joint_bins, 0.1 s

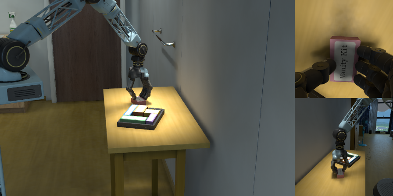R joints -20 56 -2 85 2 40 16, 783 244 50, 0 -1 -100, 100 2 0, 34, tips 0 -26 177, 30 31 178, 0 31 179, -30 31 178. Torso joints 570. Camera -148 -1823 780, 41 86 -31, 90 -43 0

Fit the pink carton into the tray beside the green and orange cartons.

128 128 128 128 128 128 128 27 128 129 128 128 128 128 128 128 128 128 128 128 128
